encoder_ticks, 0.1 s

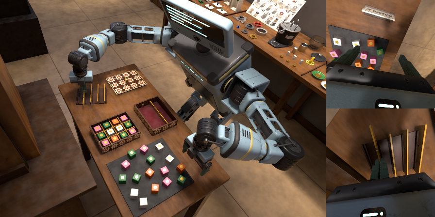R joints 120 42 -90 70 89 -89 -36, 628 -330 43, 0 0 -100, -90 43 0, 2. L joints 129 72 -83 117 99 -101 45, 435 362 144, 0 -1 -100, 2 100 -1, 110. Torso joints 337. Base. Camera 880 624 968, -45 -50 -74, -82 57 11
3415,2522,1023,2850,3061,1040,1643,2,3519,2869,1098,3381,3171,902,2559,110,337,0,0,2048

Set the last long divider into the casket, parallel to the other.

3446,2527,1042,2878,3073,996,1662,0,3519,2869,1098,3382,3171,902,2559,110,337,0,0,2048
